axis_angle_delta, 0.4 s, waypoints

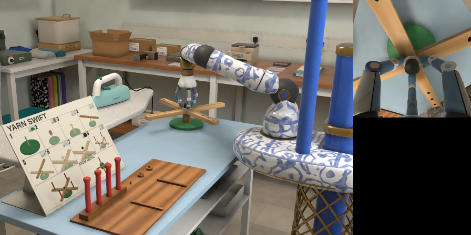R 577 -208 889, 0 -2 -100, -99 -11 0, 41, tips 0 -28 146, 24 14 146, -25 15 146. Base. Camera -321 1633 1465, 44 -85 -30, -89 -46 2

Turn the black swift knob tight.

position: 0.0 0.0 0.1; rotation: 0.00 0.02 1.00 44.5; gripper: 4.1; thumb: 0.0 0.0 0.0; index: 0.1 0.0 0.0; middle: 0.0 0.1 0.0
base: 0.0 0.1 0.0
